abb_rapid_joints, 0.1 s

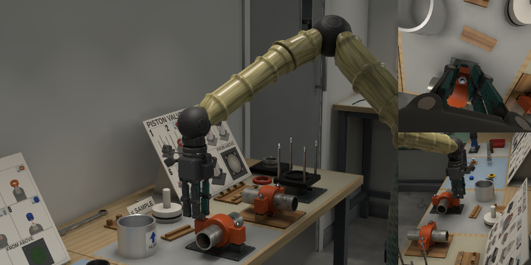R joints 136 37 40 111 120 64 70, 687 -191 97, 0 0 -100, -31 -95 0, 26. Torso joints 504. Camera 169 1319 683, 31 -92 -23, -95 -31 -2
MoveAbsJ [136.2,36.8,40.4,111.3,120.2,63.8,69.6], vmax, fine, tool0;
g_MoveTo 26.0;
Set_torso [504.5];

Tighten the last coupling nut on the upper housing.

MoveAbsJ [133.1,38.5,45.0,111.4,117.3,66.3,44.7], vmax, fine, tool0;
